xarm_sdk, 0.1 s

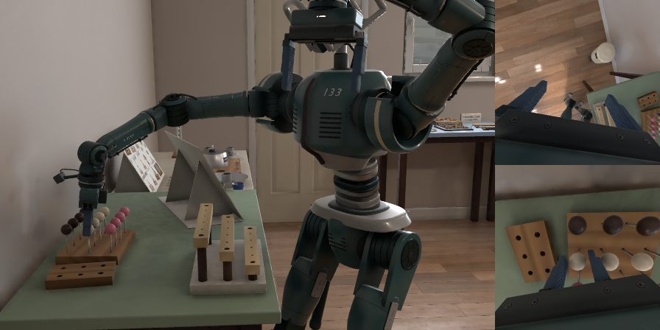R 598 -387 96, 12 -6 -99, -43 -90 0, 40. L 451 352 508, 20 8 -98, 42 -91 1, 110. Base. Camera 1102 1010 567, -59 -78 -21, -80 60 -2
right.set_servo_cartesian([598.2, -387.1, 95.8, 179.9, -8.0, -25.5])
right.set_gripper_position(306)
left.set_servo_cartesian([451.3, 351.7, 507.9, 179.5, -12.3, 25.1])
left.set_gripper_position(850)
base.move(0.0, 0.0, 0.0)

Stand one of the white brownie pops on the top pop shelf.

right.set_servo_cartesian([598.3, -387.2, 95.3, 179.8, -8.0, -25.5])
right.set_gripper_position(206)
base.move(-0.2, 0.0, 0.0)
